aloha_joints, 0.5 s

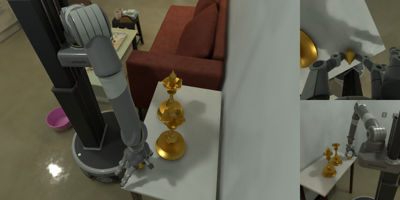R joints 60 64 5 99 -19 21 88, 352 -432 757, 0 0 -100, -75 -66 0, 27, tips 0 -27 175, 30 115 165, 0 23 177, -30 111 168. Torso joints 874. Base. Camera 467 -830 1672, -8 66 -74, 100 8 -4
[1.045, 1.111, 0.081, 1.725, -0.325, 0.362, 1.542, 0.18, 0.000, -0.027, 0.175, 0.030, 0.115, 0.165, 0.000, 0.023, 0.177, -0.030, 0.111, 0.168, 0.874, 0.000, 0.000, 0.000]

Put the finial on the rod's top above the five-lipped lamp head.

[1.079, 0.938, 0.132, 1.824, -0.394, 0.458, 1.496, 0.08, 0.000, -0.007, 0.167, 0.030, 0.099, 0.175, 0.000, -0.006, 0.165, -0.030, 0.108, 0.170, 0.874, 0.000, 0.000, 0.000]
